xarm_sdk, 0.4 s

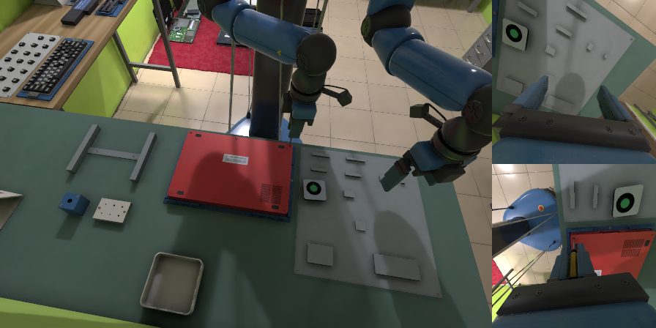R 350 85 99, 1 -1 -100, 99 14 1, 18. L 479 339 136, 0 0 -100, -30 95 0, 94. Base. Camera 794 19 633, -51 -7 -86, -16 99 2
right.set_servo_cartesian([350.3, 85.0, 98.9, 179.6, 0.4, 98.1])
right.set_gripper_position(159)
left.set_servo_cartesian([479.3, 338.8, 135.7, -180.0, 0.1, -162.6])
left.set_gripper_position(850)
base.move(0.0, 0.0, 0.0)

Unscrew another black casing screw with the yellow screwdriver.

right.set_servo_cartesian([350.8, 85.3, 96.7, 180.2, 0.4, 149.9])
right.set_gripper_position(0)
left.set_servo_cartesian([479.7, 339.0, 135.4, -180.0, 0.1, -162.6])
base.move(0.1, -0.1, 0.0)
